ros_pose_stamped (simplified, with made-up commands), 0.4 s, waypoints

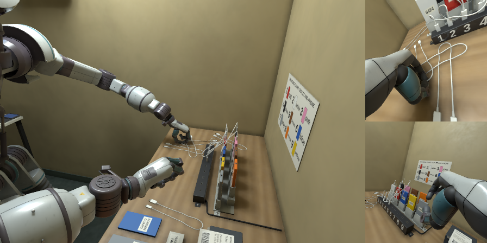R 644 -218 222, 50 51 -70, 76 14 64, 9, tips 24 38 134, 26 79 136, 9 54 93. L 731 355 -1, 1 -2 -100, -100 -6 -1, 0, tips 24 -49 134, 28 -67 136, 8 -54 93. Base. Camera 611 -797 718, 9 89 -44, 100 -10 2
right_pose: {position: {x: 0.6439, y: -0.2176, z: 0.2224}, orientation: {x: 0.533, y: 0.752, z: 0.383, w: 0.059}}
right_gripper: {position: 0.0087}
right_thumb: {thumb_x: 0.0240, thumb_y: 0.0376, thumb_z: 0.1337}
right_index: {index_x: 0.0259, index_y: 0.0793, index_z: 0.1359}
right_middle: {middle_x: 0.0085, middle_y: 0.0542, middle_z: 0.0931}
left_pose: {position: {x: 0.7307, y: 0.3552, z: -0.0008}, orientation: {x: 0.729, y: -0.685, z: 0.009, w: 0.002}}
left_gripper: {position: 0.0000}
left_thumb: {thumb_x: 0.0245, thumb_y: -0.0494, thumb_z: 0.1340}
left_index: {index_x: 0.0278, index_y: -0.0666, index_z: 0.1355}
left_middle: {middle_x: 0.0084, middle_y: -0.0541, middle_z: 0.0929}
base: {forward: 0.0000, left: 0.0000, turn_left: 0.000}

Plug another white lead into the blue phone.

right_pose: {position: {x: 0.6446, y: -0.2171, z: 0.2225}, orientation: {x: 0.533, y: 0.752, z: 0.383, w: 0.059}}
right_gripper: {position: 0.0085}
right_index: {index_x: 0.0257, index_y: 0.0788, index_z: 0.1357}
right_middle: {middle_x: 0.0085, middle_y: 0.0539, middle_z: 0.0924}
left_pose: {position: {x: 0.7302, y: 0.3555, z: 0.0005}, orientation: {x: 0.729, y: -0.685, z: 0.007, w: 0.002}}
left_thumb: {thumb_x: 0.0245, thumb_y: -0.0530, thumb_z: 0.1311}
left_index: {index_x: 0.0279, index_y: -0.0622, index_z: 0.1336}
left_middle: {middle_x: 0.0085, middle_y: -0.0543, middle_z: 0.0858}
base: {forward: 0.0001, left: -0.0001, turn_left: 0.000}
